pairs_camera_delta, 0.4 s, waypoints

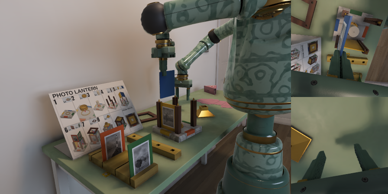R 240 6 1274, 4 97 22, -80 -10 59, 62. L 84 -111 927, 4 97 23, 65 15 -75, 2. Base. Camera 394, -5 -97 -23

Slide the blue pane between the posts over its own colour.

R: position x=+0 y=+0 z=+0 | L: position x=+0 y=+9 z=+3 rotation rx=-0.1 ry=+0.2 rz=+0.6 grip=-2 | base forward=+0 left=+0 turn_left=+0.0
